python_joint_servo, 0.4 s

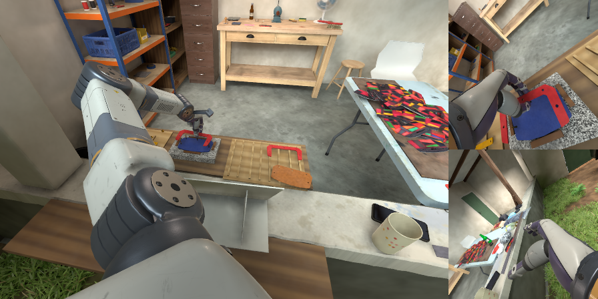R joints -8 33 24 139 -141 58 -92, 496 -313 312, 69 66 -30, 69 -72 -1, 96, tips 15 -12 123, 21 106 124, 4 106 125, -13 107 122, -28 104 102. L joints 47 99 -88 71 85 -22 39, 331 806 82, 0 0 -100, -62 -78 0, 16, tips 15 -30 124, 23 -61 126, 7 -63 124, -10 -42 56, -22 -42 51. Torso joints 666. Base. Head 62 41. Camera 89 75 648, 35 67 -66, 89 -46 0
right.servo_j([-0.146, 0.576, 0.420, 2.423, -2.467, 1.006, -1.613])
right.gripper.move(0.096)
right.move_thumb(0.015, -0.012, 0.123)
right.move_index(0.021, 0.106, 0.124)
right.move_middle(0.004, 0.106, 0.125)
right.move_ring(-0.013, 0.107, 0.122)
right.move_little(-0.028, 0.104, 0.102)
left.servo_j([0.828, 1.729, -1.532, 1.235, 1.479, -0.378, 0.683])
left.gripper.move(0.016)
left.move_thumb(0.015, -0.030, 0.124)
left.move_index(0.023, -0.061, 0.126)
left.move_middle(0.007, -0.063, 0.124)
left.move_ring(-0.010, -0.042, 0.056)
left.move_little(-0.022, -0.042, 0.051)
torso.move(0.666)
base.move(0.000, 0.000, 0.000)
head.move(1.090, 0.722)

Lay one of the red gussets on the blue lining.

right.servo_j([-0.147, 0.574, 0.419, 2.422, -2.468, 1.004, -1.614])
left.servo_j([0.834, 1.721, -1.543, 1.229, 1.465, -0.373, 0.716])
left.gripper.move(0.002)
left.move_thumb(0.016, -0.038, 0.122)
left.move_index(0.022, -0.056, 0.124)
left.move_middle(0.007, -0.061, 0.124)
left.move_little(-0.021, -0.041, 0.052)
